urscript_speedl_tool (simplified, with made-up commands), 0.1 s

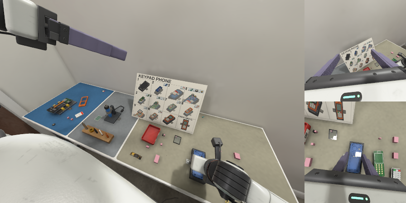R 222 531 156, 15 90 41, 94 1 -35, 54. L -127 84 315, 60 50 62, 71 3 -71, 128. Base. Head 29 43. Camera 573, 0 68 73, 100 0 0

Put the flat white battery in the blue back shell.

right: speedl(in_tool([0.028, 0.004, -0.054, 0.00, 0.00, 0.00]), a=5)
right: rq_move(146)
left: speedl(in_tool([-0.049, -0.041, 0.005, 0.00, -0.12, 0.00]), a=5)
left: rq_move(80)
set_base([0.000, 0.000, 0.00])
set_head([0.00, 0.00])
